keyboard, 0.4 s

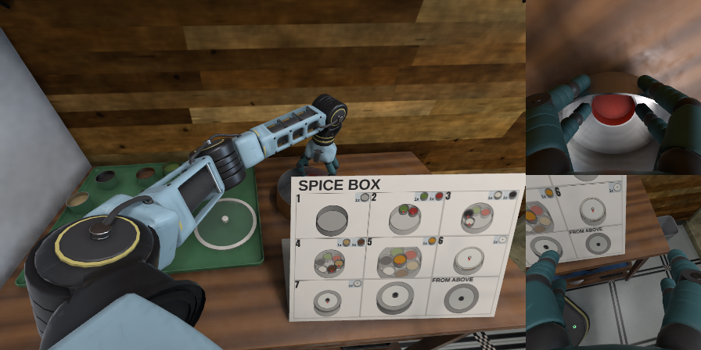R 416 340 50, 12 67 73, 99 -4 -13, 112, tips 19 -66 131, 19 66 131, -19 66 131, -19 -66 131. L 165 484 535, 2 100 5, 90 0 -44, 49, tips 19 33 131, 19 -32 131, -19 -34 131, -19 34 131. Base. Head 45 42. Camera 537, 0 67 74, 100 0 0

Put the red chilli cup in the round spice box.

L> f1 z13 thumb 0 6 0 index 0 -7 -1 middle 0 -7 2 ring 0 8 2
